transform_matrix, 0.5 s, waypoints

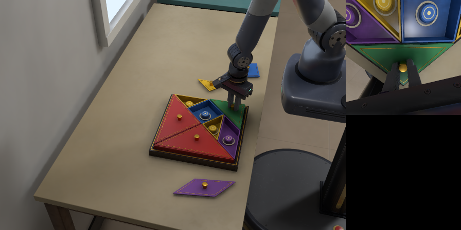R 334 146 63, 1 1 -100, 88 -48 1, 17. Base. Camera 232 1281 1075, 21 -70 -68, -96 -27 -2
matrix: 0.476 0.879 0.010 0.334 0.879 -0.476 0.008 0.146 0.011 0.005 -1.000 0.063; gripper: 0.017
base: 0.000 0.000 0.000

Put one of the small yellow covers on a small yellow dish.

matrix: 0.476 0.879 0.009 0.334 0.879 -0.476 0.007 0.146 0.010 0.005 -1.000 0.071; gripper: 0.025
